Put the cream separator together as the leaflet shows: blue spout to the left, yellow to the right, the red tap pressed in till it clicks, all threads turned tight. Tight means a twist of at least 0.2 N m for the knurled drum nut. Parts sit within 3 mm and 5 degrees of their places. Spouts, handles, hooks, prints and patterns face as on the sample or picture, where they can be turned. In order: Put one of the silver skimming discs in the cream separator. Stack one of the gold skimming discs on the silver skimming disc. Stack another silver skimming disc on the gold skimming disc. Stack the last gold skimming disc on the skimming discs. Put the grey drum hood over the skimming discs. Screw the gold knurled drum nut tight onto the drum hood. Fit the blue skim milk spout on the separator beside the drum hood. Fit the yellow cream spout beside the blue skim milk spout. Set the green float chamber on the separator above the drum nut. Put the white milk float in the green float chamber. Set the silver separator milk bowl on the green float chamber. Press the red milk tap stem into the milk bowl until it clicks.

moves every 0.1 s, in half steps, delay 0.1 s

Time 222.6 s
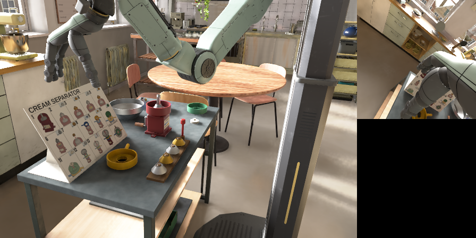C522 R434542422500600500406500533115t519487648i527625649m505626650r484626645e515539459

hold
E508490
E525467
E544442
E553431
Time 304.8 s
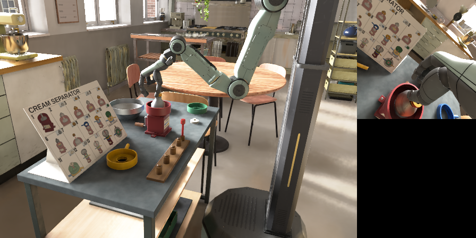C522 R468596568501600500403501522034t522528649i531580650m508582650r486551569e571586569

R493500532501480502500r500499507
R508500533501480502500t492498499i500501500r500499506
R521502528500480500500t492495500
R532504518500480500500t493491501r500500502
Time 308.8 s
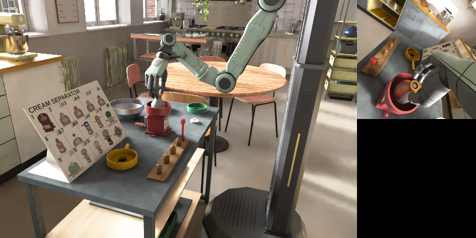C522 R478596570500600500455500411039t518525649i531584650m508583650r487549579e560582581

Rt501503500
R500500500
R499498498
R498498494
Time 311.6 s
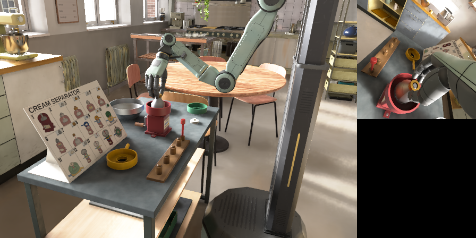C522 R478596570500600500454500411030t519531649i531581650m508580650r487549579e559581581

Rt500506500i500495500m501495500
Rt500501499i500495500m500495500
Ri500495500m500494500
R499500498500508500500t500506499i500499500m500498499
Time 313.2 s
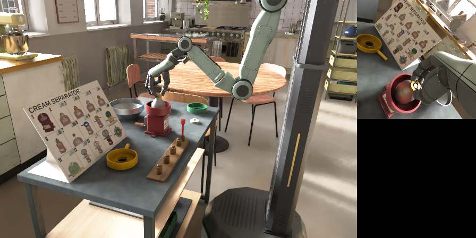C522 R478596570500600500401500485017t508537647i531571648m507575650r487550569e578587572

Rt524540483m499479490r500502498
Rt518537487i497489496m498481493r500501499
Rt521532489i498495498m498488494
Rt516508501i500520501m498501497r500497510
Rt515462502i499555494m499537497r498504538
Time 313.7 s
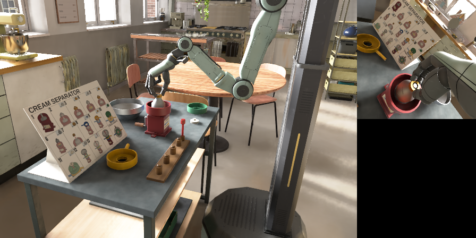C522 R478596570500600500401500486019t510537648i532573649m509576650r487551568e578587572

Rt507432488i500570484m501565489r496545563
Rt501434482i498554481m497566481r498594547
Rt497458479i495526486r499594513
Rt499481485i496511491
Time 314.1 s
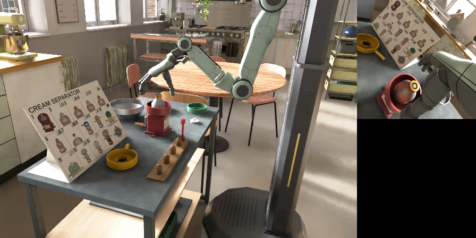C522 R478596570500600500401500487115t520476641i531642636m508637639r484597635e578587572

Ri498507494m499508494r501519491
Rt501497496r500508495
Rt501500500i500501500m500500501r500502500
R499500498500514500500t500505504i500495505m500495506r500496504
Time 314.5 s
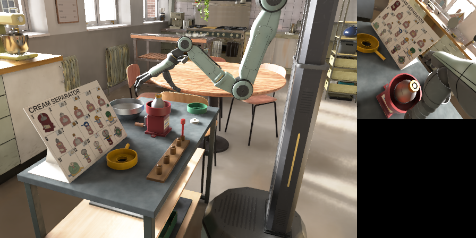C522 R478596570500600500401500487115t519457626i527655626m505655627r484655623e578587572

R500500500500536500500t500507508i500492508m500491509r500491508
R502500499500556500500t500510509i500490509m500490509r500490509
R502500499500568500500t500511508i500489509m500489508r500490509
R499500498500574500500t500511507i500489508m500489508r500489508
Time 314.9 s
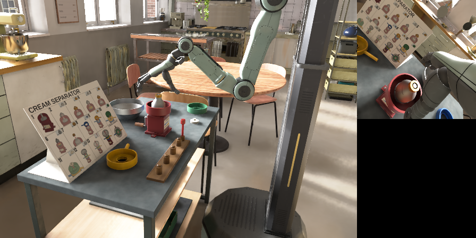C522 R478596570500600500402500519115t519466635i527646636m505645638r484645633e579588570

R497498499500576500500i500492506m500494504r500494504
R498500501502576499500t500504503i500494504m500495504r500494504
R498500501502574499500t500503501i500495503m500496502
R500500500500566500500t500503501i500497502m500497502
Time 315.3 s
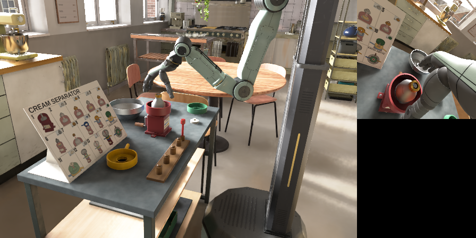C522 R478596570500600500429500570115t519476642i527635643m505635645r484636640e572586565

R500498500500556500500t500502501i500496502m500497501
R504494505501540504500t500494496i500499500m500500501
R507490514500520511500t500499499
R517492534499514515500t500506502i500498501m500499500
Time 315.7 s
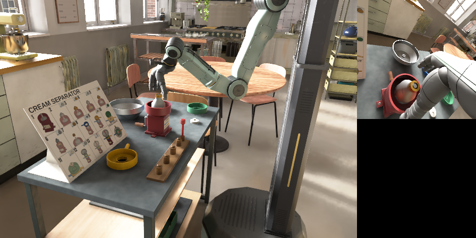C522 R478595571496600500459498591115t520475641i527631645m505633646r484634641e568585563

R525496557502520516500t500519506i500491503m500494500
R530502576502526512500t501529506i500484504m500491501
R533510588500530504500t500494498i500505498m500503499
R531514595500534500500t500486497i500509498m500503501r500497502
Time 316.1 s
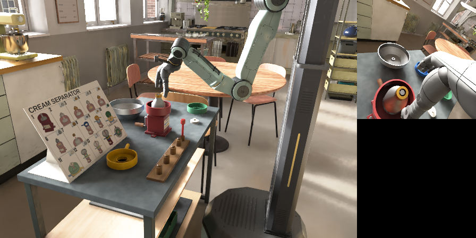C522 R483595585486599502475495597106t520498647i527620648m505626647r484634641e575587567

R528516598502534499500i500510497m500505499r500499500
R522518599502534499500t500495499i500503499r500501500
R511518600501534497500m500502499
R499518601501534497500
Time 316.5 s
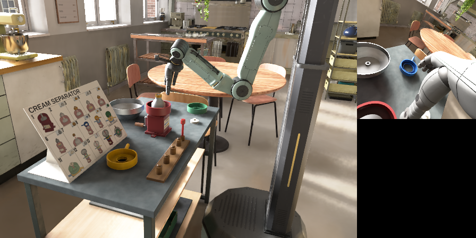C522 R489599607487599505501495600115t519480644i527632645m505632646r484634642e574587572

R488518600501534497500
R478518598500534494500
R468516597497534491500
R462520593497532491500
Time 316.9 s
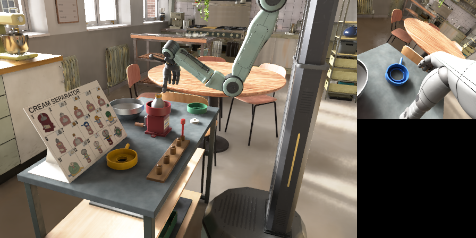C522 R486603628492600506526496596115t520480644i527633645m505633646r484634642e560582579

R458526588498532494500
R464534575499528496500
R470540558498524494500
R475544548498522494500
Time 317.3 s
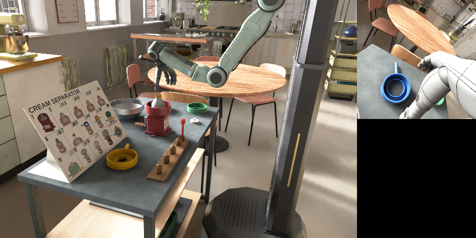C522 R478610646499600504547497588115t520480644i527633645m505633646r484634642e546573589

R480550537499522496500
R486558526499522498500
R488562519500522500500
R493556511502518499500
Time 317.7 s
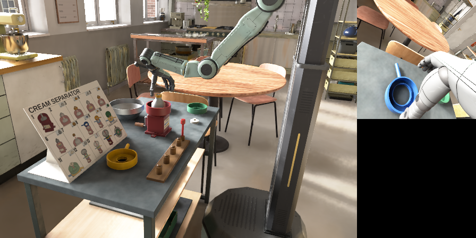C522 R475622654503600503562496578115t520480644i527633645m505633646r484634642e536566594

R498546505502514499500
R498526501501508502500
R498508501
hold
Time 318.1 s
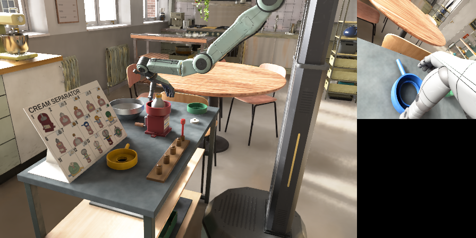C522 R474630655503600503569496572115t520480644i527633645m505633646r484634642e533562596

R500498500500500500500
R502500499
R502510499
R504522499
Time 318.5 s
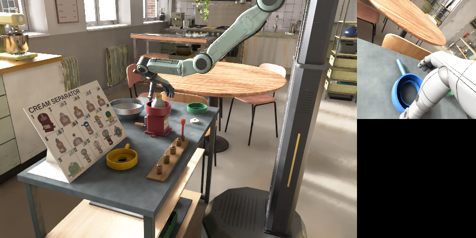C522 R474631655503600503569496572115t520480644i527633645m505633646r484634642e533562596

R504534499
R504540499
R502534499
R500526500
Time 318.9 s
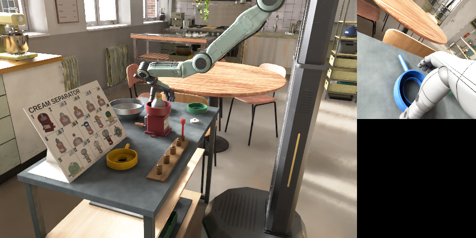C522 R475639655503600503569496572115t520480644i527633645m505633646r484634642e532561597

R500516500
R500510500t500502501i500498501m500499501r500496501
Rt500505503i500495503m500495503r500493503
R499500498500502500500t500505503i500495503
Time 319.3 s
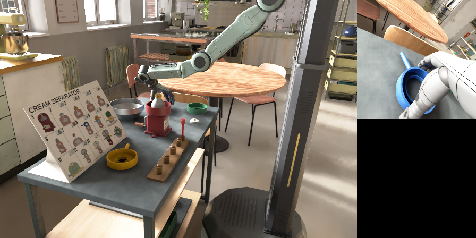C522 R475641655503600503569496572115t520481645i527631646m505632647r484630643e531560597

Rt500505503i500494503m500495503r500496502
R500500500500500500500t500506502i500494502m500495502r500496501
Rt500502501i500495502m500495501r500496501
Ri500501500m500495500r500496501
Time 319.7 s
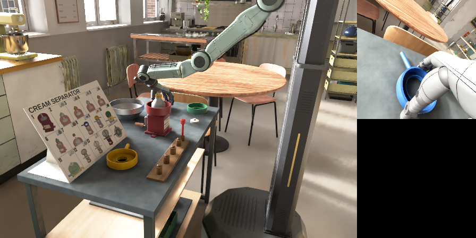C522 R475641655503600503569496572115t519484646i527625649m505625650r484625645e531560597

Rt500508502i500499500m500499500r500496500
Rt500518505i500493502m500498501
Rt500527505i500487503m500495501
Rt500523505i500489503
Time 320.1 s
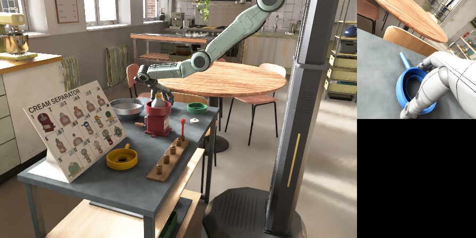C522 R475641655503600503569495572115t519486647i527626649m505624650r484621645e531560597

Rt501518504i499491502m500496500r500498501
Rr500497501
Rt501519504i499490502
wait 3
Rt500521505i499490503m500496501
hold
hold
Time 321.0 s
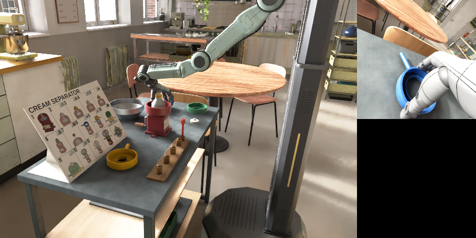C522 R475641655503600504569495572115t519486647i527625649m505624650r484621646e531560597

hold
hold
hold
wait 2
R499486498500492500500
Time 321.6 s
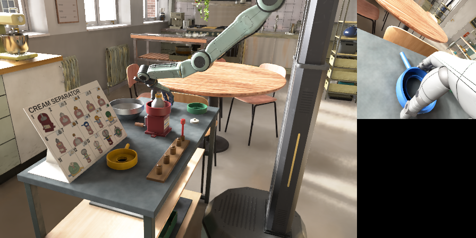C522 R475641655503600503569496572115t520486647i527626649m505624650r484621646e531560597

R500468496500484500500
R501458491498476501500
R501456485498470501500t499523505i500488503m501494500
R502456478500468500500
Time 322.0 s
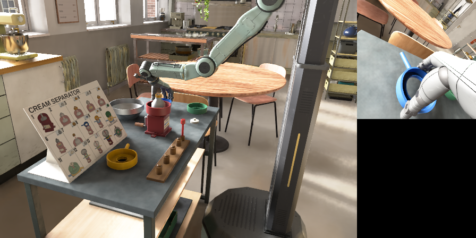C522 R475633653502600503556497583115t519486647i527626649m505624650r484621646e540569592

R502456471500466500500t499525505i499487503r501497501
R503458467497462499500
R502460465497462499500
R503462463500464500500t500527505i499487503m500494500r500498500
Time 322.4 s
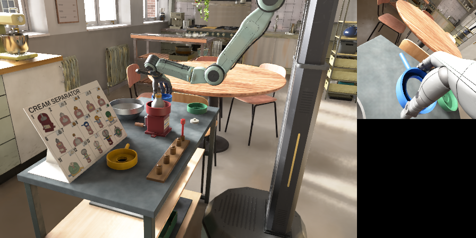C522 R475624647502600502534497594115t518486647i528625649m505624650r484621646e548575588

R503464461500464500500
R502466459498462501500t501529505i499485503r500497500
R502468459498462501500
R502468459498464501500
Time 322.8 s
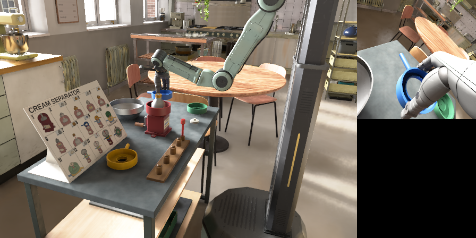C522 R476616637501600502502498600115t519487647i528625649m505623650r484620646e559581582

R502468459498464501500
R501468457498462501500
R503470456500462500500
R503470456500464500500
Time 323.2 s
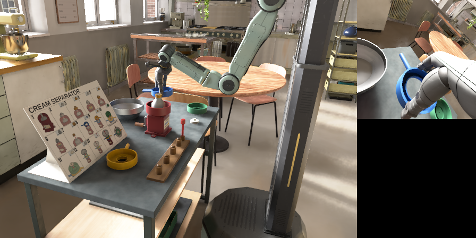C522 R476609628500600502477498597115t519487647i528625649m505623650r484620646e564583579

R503472456497464499500
R502472454497462499500
R502472454498462501500
R503472456498464501500
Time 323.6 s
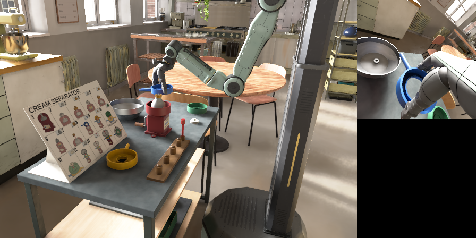C522 R477602617500600501447499585115t519487647i528625649m505623650r484620646e571586576

R503472456498464501500
R502472454499464503500
R502474454499462503500t502528505i498485503m501493501
R502474454500462500500
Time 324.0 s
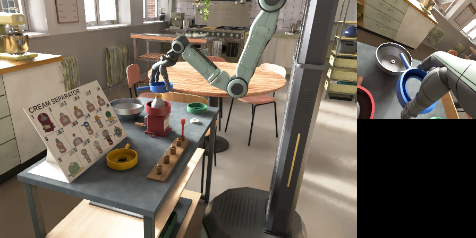C522 R477597608498600501428498569115t519487647i528625649m505623650r484620646e573586575

R502472454500464500500
R502474452498464501500
R504476452498462501500
R504476454498462501500
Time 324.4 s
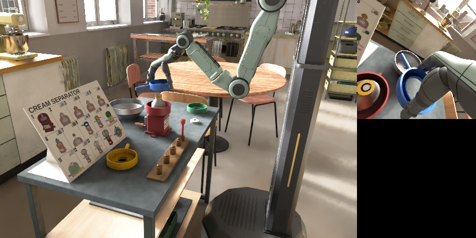C522 R478591598498600501411498546115t520487647i527625649m505623650r484620646e575587575

R504476454498464501500
R502476452498464501500
R501478451498464501500
R501480451500462500500
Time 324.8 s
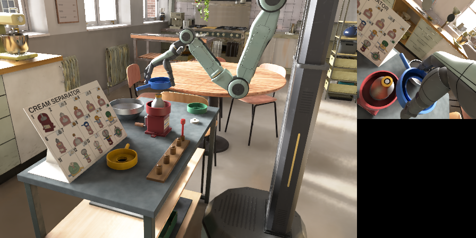C522 R478586587497600500402497519115t520487647i527625649m505623650r484620646e574587575

R503482450501462502500
R503488450499464503500
R503492450498464501500
R504502452500464500500
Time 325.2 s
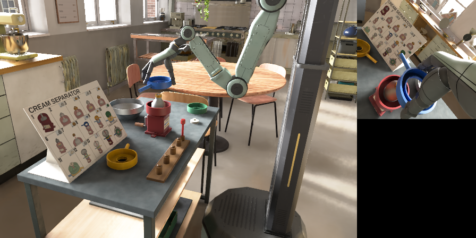C522 R479583575496600499401496486115t520487647i527625649m505623650r484620646e572586574

R503516456500464500500
R502524470498470501500
R501524487498478501500
R500516496498488501500
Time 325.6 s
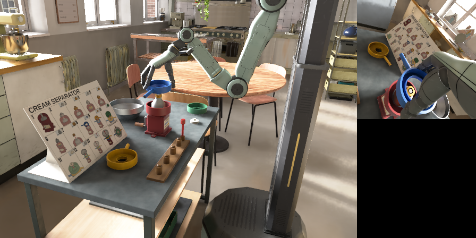C522 R479587568496600499407496464115t520487647i527625649m505623650r484620646e573586574

R500506500
Rt500528505r501497501
R500500500500500500500
hold
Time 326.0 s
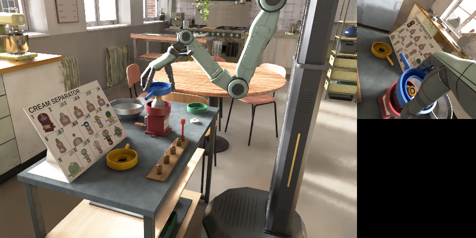C522 R479588568496600498407496462115t520487647i527625649m505623650r484620646e573586574

R500502500498500501500
R500508500496500501500
R500526500496500501500
R498542501
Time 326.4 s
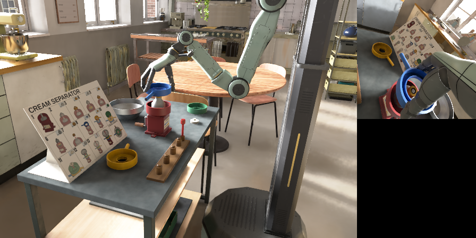C522 R479591567495600496408494462115t520487647i527624649m505623650r484620646e576587574

R501550502497500499500
R501552502
R500542500
R502528499
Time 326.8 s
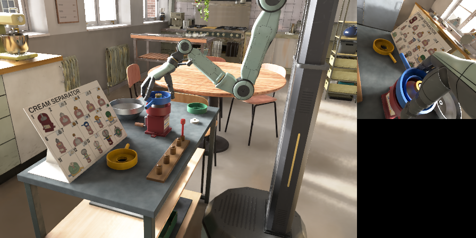C522 R479602568496600495408495462115t520487647i527624649m505623650r484620646e581588573

R502518499
R500512500501500502500
R500506500
R500502500t499525505i498486503m501495500r501498500
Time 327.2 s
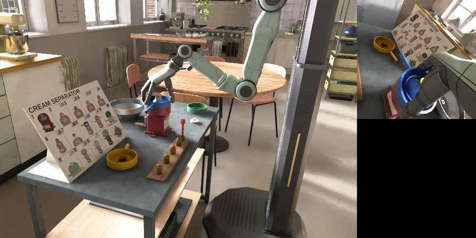C522 R479605568495600495408494462115t520487647i527624649m505623650r484620646e583588573

Rt499511503i499494502m500498500r501499500
Rt500501500i500501500m500501500r500501500
Rt501501500
Rt501502500i500502499m500501500r500501500
Rt500501500r500501500
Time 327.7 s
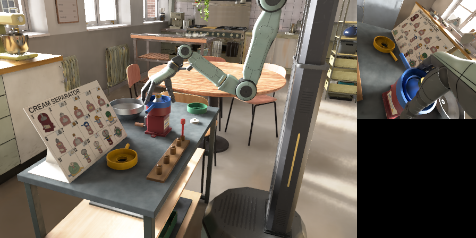C522 R479605568496600495408494462115t519483646i527625649m505624650r484621646e583588573

Rt500501500i500503499m500502499r500502500
Rt500498498i500509496m500506497r500507498
Rt501494494i500513492m500510494r500513494
Rt499491493i500513493r500512494
